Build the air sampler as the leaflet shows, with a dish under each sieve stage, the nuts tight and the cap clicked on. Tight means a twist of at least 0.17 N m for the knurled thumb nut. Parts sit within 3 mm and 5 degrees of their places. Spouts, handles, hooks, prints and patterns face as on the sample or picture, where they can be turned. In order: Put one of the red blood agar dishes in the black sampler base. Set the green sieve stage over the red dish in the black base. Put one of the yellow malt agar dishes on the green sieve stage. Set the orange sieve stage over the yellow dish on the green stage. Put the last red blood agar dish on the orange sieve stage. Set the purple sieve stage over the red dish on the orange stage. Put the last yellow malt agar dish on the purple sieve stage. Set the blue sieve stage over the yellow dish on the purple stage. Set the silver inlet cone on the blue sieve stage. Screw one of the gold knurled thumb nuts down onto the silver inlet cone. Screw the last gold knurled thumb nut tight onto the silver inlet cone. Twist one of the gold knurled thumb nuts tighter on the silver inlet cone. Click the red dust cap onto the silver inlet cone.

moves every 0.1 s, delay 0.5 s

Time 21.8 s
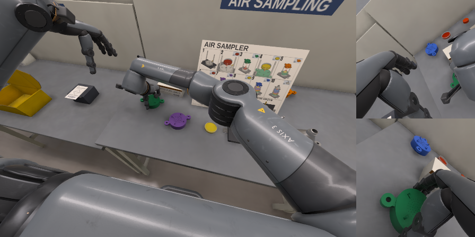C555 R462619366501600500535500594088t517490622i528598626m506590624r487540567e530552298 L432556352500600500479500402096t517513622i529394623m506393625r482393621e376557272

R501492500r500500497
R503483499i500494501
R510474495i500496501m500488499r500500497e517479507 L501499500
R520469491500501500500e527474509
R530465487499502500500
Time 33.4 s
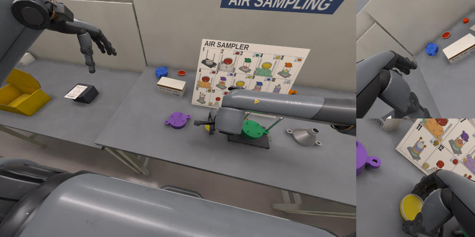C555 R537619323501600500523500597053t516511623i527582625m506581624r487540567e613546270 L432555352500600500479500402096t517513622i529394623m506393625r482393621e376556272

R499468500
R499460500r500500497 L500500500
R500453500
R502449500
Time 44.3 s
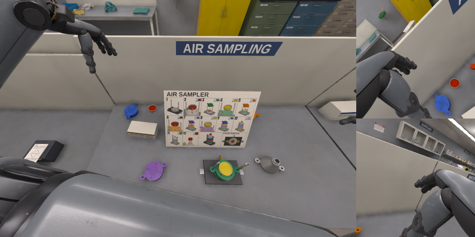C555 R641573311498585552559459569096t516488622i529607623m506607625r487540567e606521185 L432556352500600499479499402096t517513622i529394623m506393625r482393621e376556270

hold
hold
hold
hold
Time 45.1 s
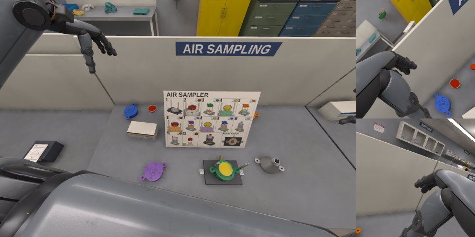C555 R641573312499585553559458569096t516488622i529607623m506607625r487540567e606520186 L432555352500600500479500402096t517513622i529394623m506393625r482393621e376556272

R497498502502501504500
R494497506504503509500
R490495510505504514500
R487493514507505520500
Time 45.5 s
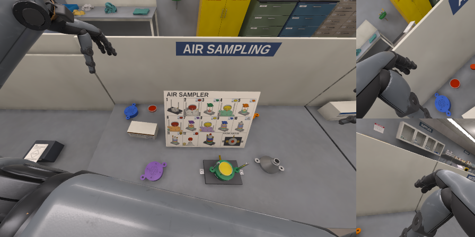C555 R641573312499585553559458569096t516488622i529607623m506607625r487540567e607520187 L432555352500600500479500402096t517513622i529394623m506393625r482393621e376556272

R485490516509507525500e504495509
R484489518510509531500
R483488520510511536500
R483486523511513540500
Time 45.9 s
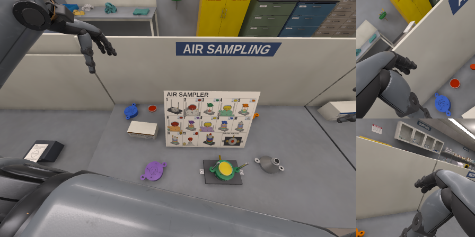C555 R639572313494583555564460566096t516488622i529607623m506607625r487540567e607520188 L432555352500600500479500402096t517513622i529394623m506393625r482393621e376557272

R486486524511515545500
R489488524511517550500
R493490524510519554500
R497496522508521557500
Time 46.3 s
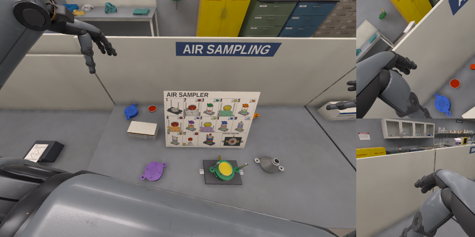C555 R632568320472569567581480555096t516488622i529607623m506607625r487540567e609519191 L432556352500600500479500402096t517513622i529394623m506393625r482393621e376557272

R501501521507524560500
R505509518505526563500
R509517515504528564500
R511525511502530565500
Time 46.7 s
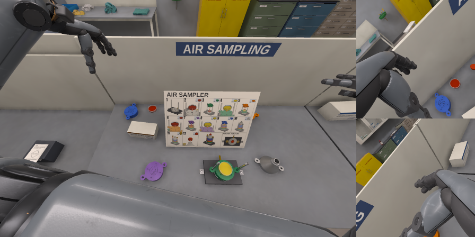C555 R626560331454530584588532536096t517488622i529607623m506607625r487540567e613518197 L432556352500600500479500402096t517513622i529394623m506393625r482393621e376557272

R512535506500533565500
R511542501498535564500
R509548495496536563500
R505552490495537561500
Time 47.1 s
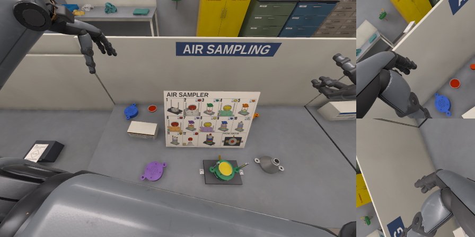C555 R627559341481488597538591519096t517488622i529607623m506607625r487540567e616519205 L432556352500600500479500402096t517513622i529394623m506393625r482393621e376557272

R501554486493538557500
R496552483492538553500
R491550481491537549500
R488545480490536545500
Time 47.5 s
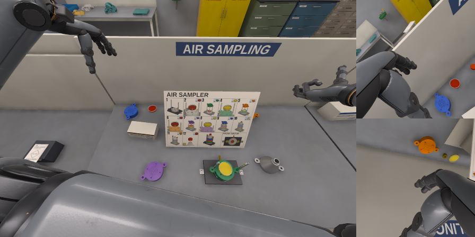C555 R634574344541498591453585523096t517488622i529607623m506607625r487540567e620523212 L432556352500600500479500402096t517513622i529394623m506393625r482393621e376557272

R485540481490534541500e503511504
R483534482491531536500e503512502
R483530483491527531500
R485523486492523526500
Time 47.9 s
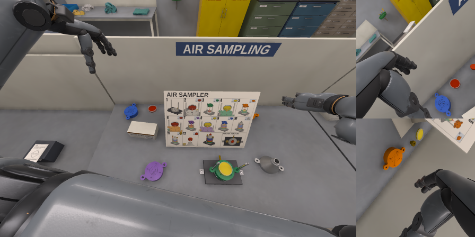C555 R635599337562554557423530556096t517488622i529607623m506607625r487540567e623528217 L432556352500600500479500402096t517513622i529394623m506393625r482393621e376557272

R486518489493519521500
R488513492494515516500
R491509494496510511500
R495505496498505506500
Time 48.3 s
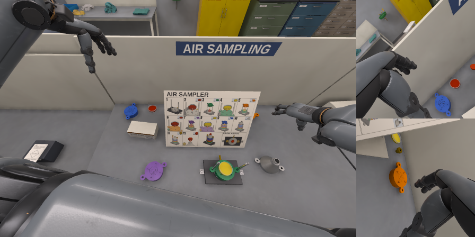C555 R628618328535592519453500588096t517488622i529607623m506607625r487540567e624532218 L432555352500600500479500402096t517513622i529394623m506393625r482393621e376556272

R498502498499502502500
R500500500
hold
R500499500500500500500
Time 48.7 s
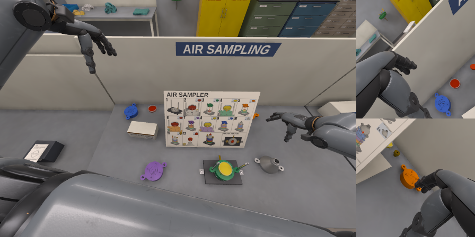C555 R621627322506600502482499598096t517488622i529607623m506607625r487540567e625535219 L432556352500600500479500402096t517513622i529394623m506393625r482393621e376557272

R500500500
hold
hold
hold
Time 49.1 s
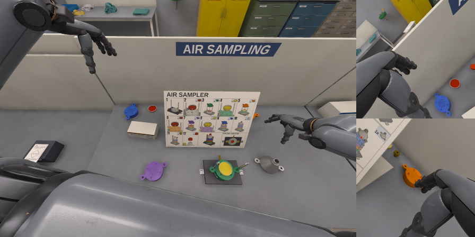C555 R619628321500600500487500599096t517488622i529607623m506607625r487540567e625536219 L432556352500600500479500402096t517513622i529394623m506393625r482393621e376557272

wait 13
R499501506500499500500
R497503514500498500500
R496505523500496500500
R495506530500495500500
R493508537500494500500
R492510543500493500500
R491510545500493500500
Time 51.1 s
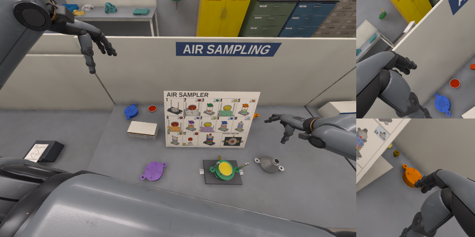C555 R619629322500600500486500599096t517488622i529607623m506607625r487540567e625537220 L432556352500600500479500402096t517513622i529394623m506393625r482393621e376557272

R491510545500493500500
R493510542501494500500
R494509537501494499500
R495508530500495499500
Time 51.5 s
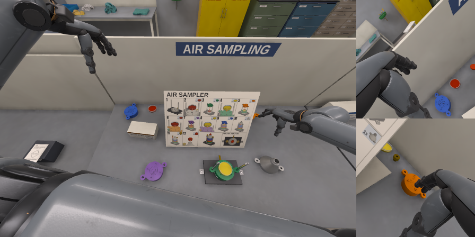C555 R617632334500600500479500598096t517488622i529607623m506607625r487540567e626548229 L432556352500600500479500402096t517513622i529394623m506393625r482393621e376557272

R495508523500496500500
R497509515
R498508509501499500500
hold
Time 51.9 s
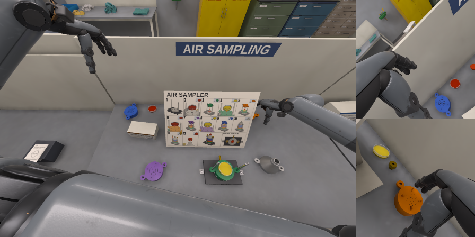C555 R613636354499600500469500595096t517488622i529607623m506607625r487540567e623562246 L432556352500600500479500402096t517513622i529394623m506393625r482393621e376557272

R500501501
hold
hold
hold
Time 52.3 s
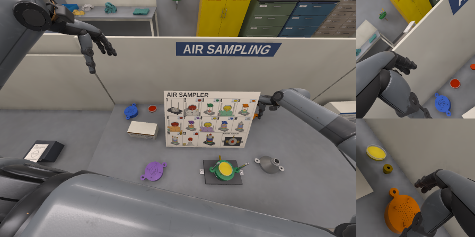C555 R611640364499600499463501593096t517488622i529607623m506607625r487540567e617568257 L432556352500600500479500402096t517513622i529394623m506393625r482393621e376557272

hold
hold
hold
hold
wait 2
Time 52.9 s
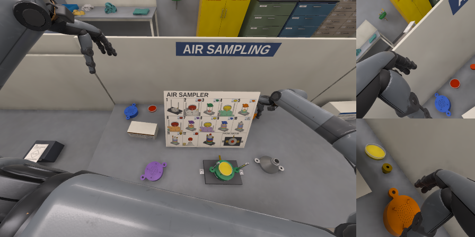C555 R611641366499600500463500593096t517488622i529607623m506607625r487540567e617569258 L432556352500600500479500402096t517513622i529394623m506393625r482393621e376557272

R500506500
R500513499
R500519499
R500521500
R500519500
R500514499500500499500
hold
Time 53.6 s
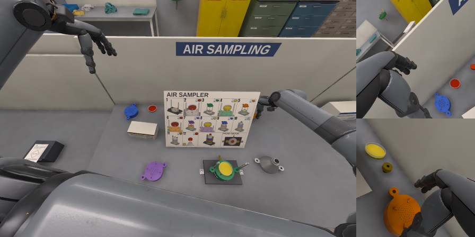C555 R611643366499600500463500593096t517488622i529607623m506607625r487540567e616569258 L432556352500600500479500402096t517513622i529394623m506393625r482393621e376557272

R500501500
R500500500
hold
hold
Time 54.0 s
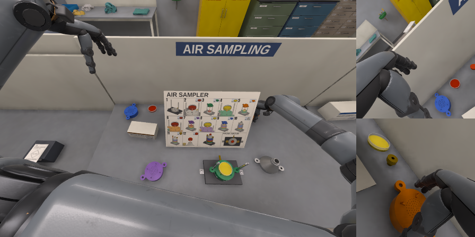C555 R611651365499600500463500593096t517488622i529607623m506607625r487540567e614574260 L432556352500600500479500402096t517513622i529394623m506393625r482393621e376557272

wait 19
Rt500509502i500497501m500497500
Rt500511502i499495502m500495500
hold
Rt500506500i499494501m500495500
Rt500504500i500496500m500495500
Rt500499500i500502500m500495500
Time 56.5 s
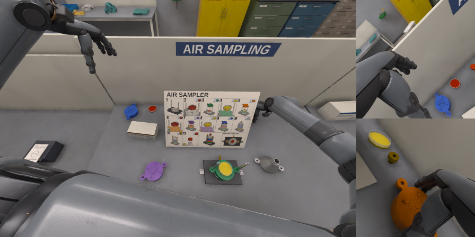C555 R611652365500600500463500593096t517488622i529607623m506607625r487540567e614574260 L432556352500600500479500402096t517513622i529394623m506393625r482393621e376557272

Rm500495500
Rm500495500
Rm500495500
Rm500499500
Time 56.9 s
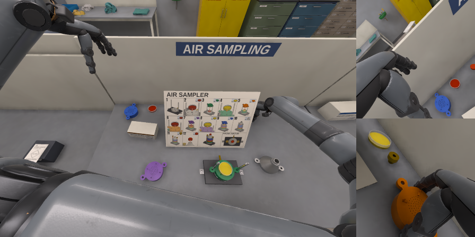C555 R611652365500600500463500593087t517498624i529601625m506602625r487540567e614574260 L432556352500600500479500402096t517513622i529394623m506393625r482393621e376557272

Rt500510502i500498501m500497500r500500499
Rt501518502i500494502m500494500r500500497
R500498500t501522501i499491502m500490500
R500491500m500489500r500500497
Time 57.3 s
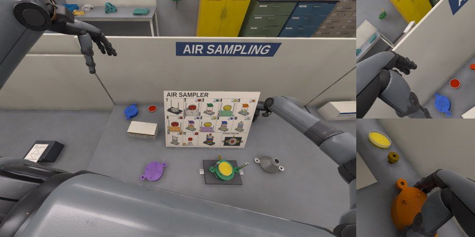C555 R611652365500600500463500593085t516496623i529601625m506595625r487540567e614574260 L432556352500600500479500402096t517513622i529394623m506393625r482393621e376557272

R500483499r500500497
R501473494i500495501m500489499r500500497
R502464488r500500497
R503456482r500500497
R503454478500499501500
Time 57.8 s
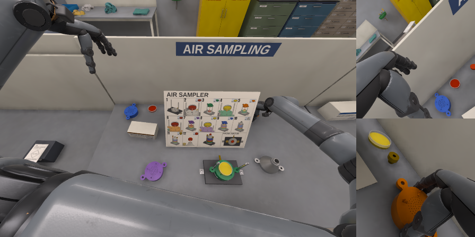C555 R611652365500600500463500593081t517500624i528599626m506595625r487540564e614574260 L432556352500600500479500402096t517513622i529394623m506393625r482393621e376557272

R503457477r500501497e514472475
R503461479e511472478
R503466483
R502473486i500496501r500501499
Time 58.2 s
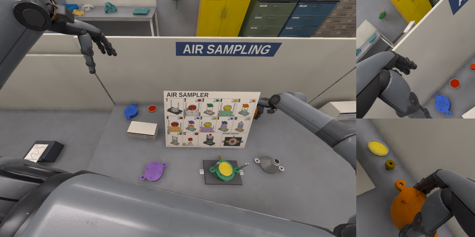C555 R611641363500600500463500593080t516499624i528597626m506594625r487540561e618569255 L432556352500600500479500402096t517513622i529394623m506393625r482393621e376557271

R501480489500499500500
R500486492
R500493496
hold
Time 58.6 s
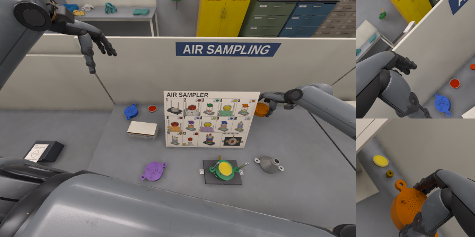C555 R613623353500600500462500592080t516499624i528597626m506594625r487541557e624557244 L432556352500600500479500402096t517513622i529394623m506393625r482393621e376557272

hold
hold
B499500499
B491500491
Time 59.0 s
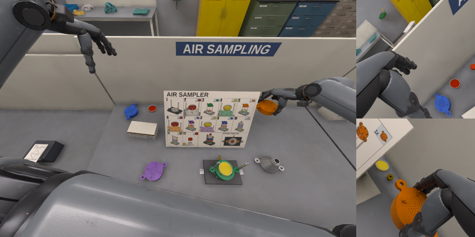C555 R613614348500600501461500592080t517500624i528597626m506595625r487542557e626551239 L432555352500600500479500402096t517513622i529394623m506393625r482393621e376557272

B478500475
R500497496500500500500 L500498496 B464502454
B453504433
R504496491 L503496492 B445505425
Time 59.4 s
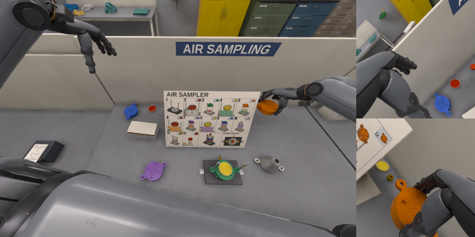C555 R613614348500600500461500592080t517500624i528597626m506595625r487542557e626551238 L432555352500600500479500402096t517513622i529394623m506393625r482393621e376556272

Rt500518501i500495501r500501500 B441506425
B440506427
B444506433
B452505446
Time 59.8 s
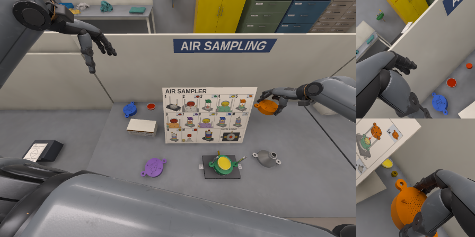C555 R614614347500600499461501592080t517500624i528598626m506595625r487542557e626550236 L432556352500600499479499402096t517513622i529394623m506393625r482393621e377556269

B464504460
R499501504 L499501503 B477503478
R499502506 B491502494
R497502507 L498503506
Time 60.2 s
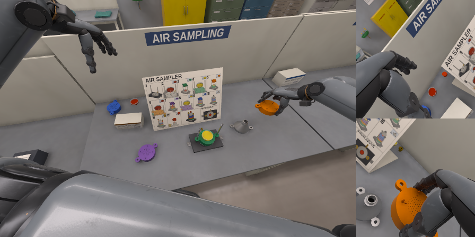C554 R614614348499600500461500592080t516499624i528597626m506594625r486543556e625550239 L432555353499600500479500402096t517513622i529394623m506393625r482393621e375556272

hold
hold
R501498497
hold
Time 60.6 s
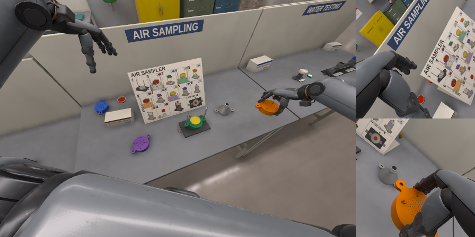C554 R614613348500600501461499592080t516499624i528597626m506594625r486543557e626551240 L432555353500600500479500402096t517513622i529394623m506393625r482393621e376556274

hold
hold
hold
hold
